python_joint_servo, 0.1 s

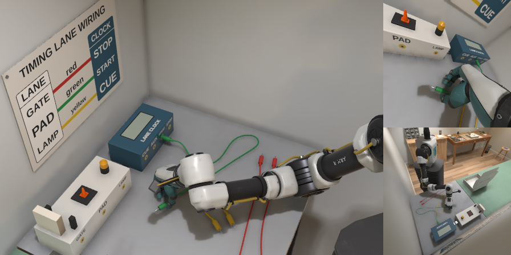R joints 9 31 105 -4 -97 79, 431 -473 27, 9 3 -99, 22 -98 -1, 24, tips 15 27 124, 24 66 125, 6 67 125, -10 40 66, -21 39 60. Torso joints 310. Base. Camera 637 320 1052, -24 -69 -68, -95 33 1
arm.servo_j([0.159, 0.539, 1.825, -0.064, -1.696, 1.380])
arm.gripper.move(0.024)
arm.move_thumb(0.015, 0.027, 0.124)
arm.move_index(0.024, 0.066, 0.125)
arm.move_middle(0.006, 0.067, 0.125)
arm.move_ring(-0.010, 0.040, 0.066)
arm.move_little(-0.021, 0.039, 0.060)
torso.move(0.310)
base.move(0.000, 0.000, 0.000)

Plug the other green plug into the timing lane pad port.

arm.servo_j([0.144, 0.527, 1.807, -0.076, -1.658, 1.385])
arm.gripper.move(0.019)
arm.move_thumb(0.015, 0.031, 0.124)
arm.move_index(0.024, 0.061, 0.125)
arm.move_middle(0.006, 0.062, 0.125)
arm.move_ring(-0.010, 0.040, 0.065)
